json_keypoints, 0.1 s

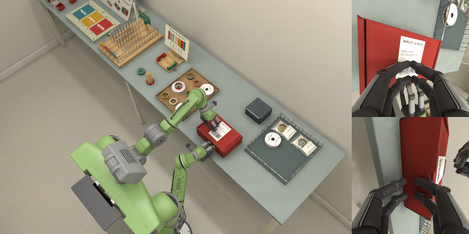R 549 -20 42, 83 -2 -56, 56 -1 83, 16, tips 19 -16 147, 18 16 147, -18 15 146, -18 -15 147. L 638 29 127, 8 -47 -88, 9 -88 47, 0, tips 19 5 147, 18 -7 148, -18 -4 146, -18 9 147. Base. Camera -56 -597 1789, 30 43 -85, 73 -68 -9
{"right": {"points": [449.8, -17.7, 109.3, 539.5, -19.7, 27.7, 559.3, -20.2, 57.2], "thumb": [18.8, -16.0, 146.5], "index": [18.4, 15.6, 146.9], "middle": [-18.4, 15.4, 146.5], "ring": [-18.4, -15.4, 146.6]}, "left": {"points": [628.2, 84.9, 232.7, 638.6, 20.2, 131.6, 636.8, 37.7, 122.2], "thumb": [18.8, 5.3, 147.0], "index": [18.4, -6.9, 147.6], "middle": [-18.4, -4.1, 146.5], "ring": [-18.4, 8.5, 146.6]}, "base": [0.0, 0.0, 0.000]}

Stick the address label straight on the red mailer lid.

{"right": {"points": [440.4, -20.3, 116.6, 524.7, -22.2, 26.9, 555.4, -22.9, 72.7], "thumb": [18.8, -27.0, 146.5], "index": [18.4, 27.6, 146.9], "middle": [-18.4, 27.4, 146.5], "ring": [-18.4, -27.4, 146.6]}, "left": {"points": [624.5, 81.7, 222.9, 634.2, 17.0, 121.8, 632.6, 34.5, 112.4], "thumb": [18.8, 2.3, 145.0], "index": [18.4, -0.9, 144.6], "middle": [-18.4, 0.8, 144.5], "ring": [-18.4, 3.6, 144.7]}, "base": [0.1, 0.0, 0.000]}
